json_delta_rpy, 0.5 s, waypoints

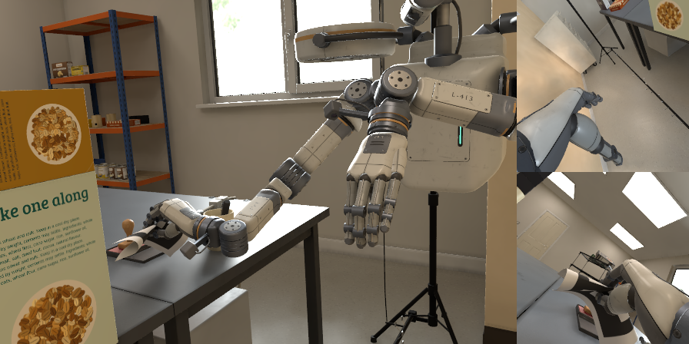R 470 -547 844, 1 -88 -48, -1 -48 88, 0, tips 16 43 123, 21 56 125, 4 56 125, -12 51 122, -27 53 109. L 531 -16 930, 0 0 -100, -100 0 0, 96, tips 15 12 123, 21 -106 124, 4 -106 125, -13 -107 122, -28 -104 102. Camera 1153 202 1136, -82 -54 -17, -54 84 -7

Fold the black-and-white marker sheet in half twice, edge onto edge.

{"right": {"position": {"x": 0.0, "y": 5.6, "z": -23.6}, "rotation": {"roll": 1.0, "pitch": 0.0, "yaw": 0.1}, "thumb": {"thumb_x": 0.0, "thumb_y": 5.4, "thumb_z": -1.9}, "index": {"index_x": -0.5, "index_y": -5.3, "index_z": -1.9}, "middle": {"middle_x": 0.1, "middle_y": -1.9, "middle_z": -1.0}, "ring": {"ring_x": 0.0, "ring_y": 0.8, "ring_z": -0.1}, "little": {"little_x": -0.4, "little_y": 0.4, "little_z": 0.0}}}
